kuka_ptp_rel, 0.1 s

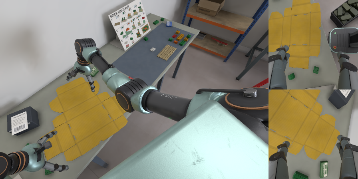R joints 49 -12 50 13 -92 -26, 658 -42 185, 6 37 -93, 80 53 27, 126, tips 0 -75 146, 12 74 147, -12 74 147. L joints -9 5 132 28 -108 11, 379 161 180, 19 -37 -91, -98 0 -20, 126, tips 0 75 145, 12 -74 147, -12 -74 147. Torso joints 758. Base. Head -33 55. Camera 117 -41 769, 48 -32 -82, -55 -84 0

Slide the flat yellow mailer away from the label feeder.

R: PTP_REL {A1 -0.03, A2 -0.08, A3 0.08, A4 -0.10, A5 -0.03, A6 0.04}
L: PTP_REL {A1 -0.06, A2 0.28, A3 0.03, A4 0.28, A5 0.14, A6 0.17}
SET_base({forward 9.1, left -12.4, turn_left -2.01})
